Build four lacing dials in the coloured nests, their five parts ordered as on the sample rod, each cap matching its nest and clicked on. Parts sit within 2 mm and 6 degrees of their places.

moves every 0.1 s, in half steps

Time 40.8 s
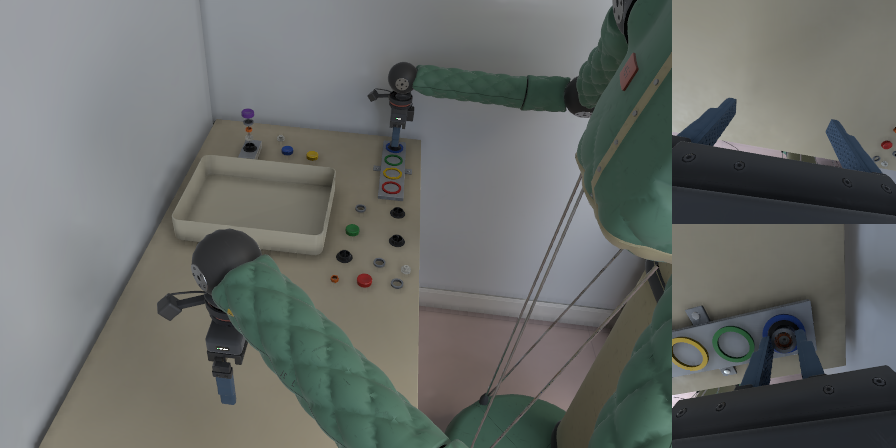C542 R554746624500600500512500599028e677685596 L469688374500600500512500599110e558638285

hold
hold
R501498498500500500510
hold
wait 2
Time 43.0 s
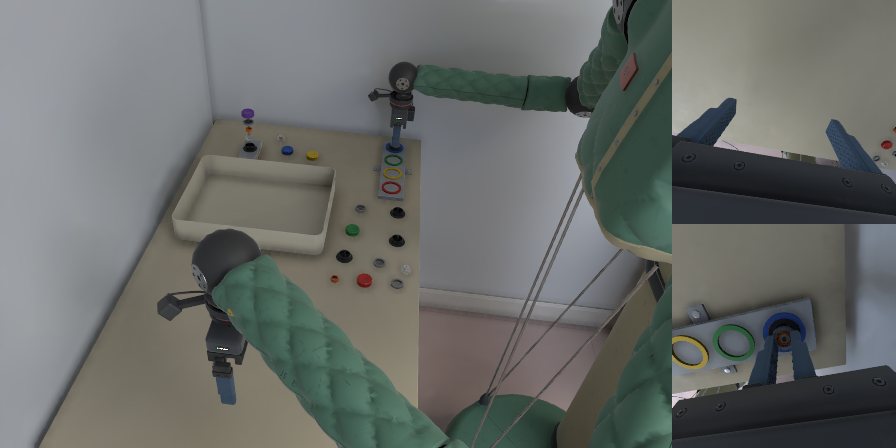C542 R554746624500600500512500599017e678685596 L469688374500600500512500599110e558638285

R503504499
R503500499
hold
hold
R501482498
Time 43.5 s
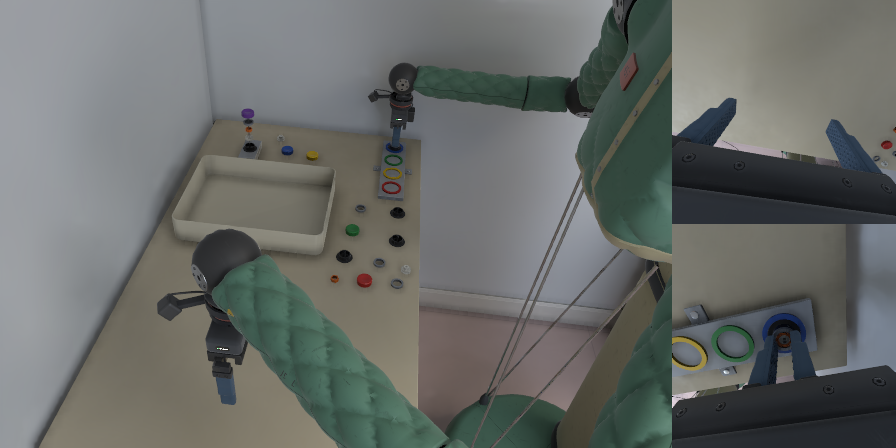C542 R554747624500600500512500599017e678685596 L469688374500600500512500599110e558638285

R496468498
R470468497
R438476494500500500535
R415486492
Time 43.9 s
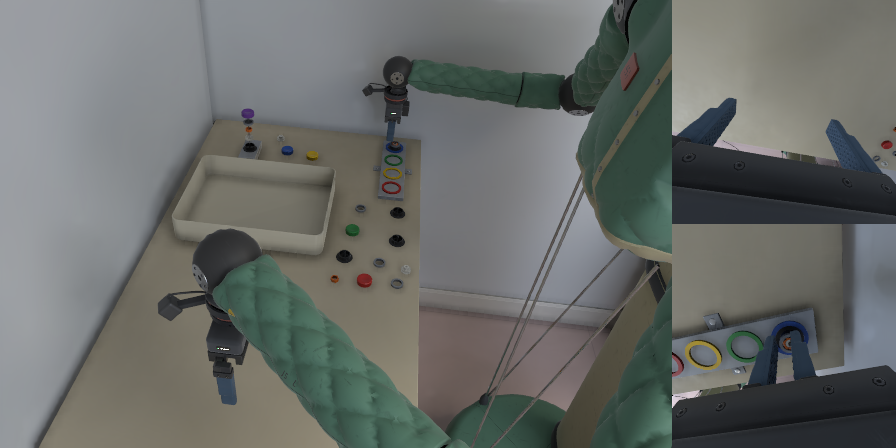C542 R548741623500600500511500599021e672685598 L469688374500600500512500599110e558638285

R401490494
R399492493
R402492492
R402492490
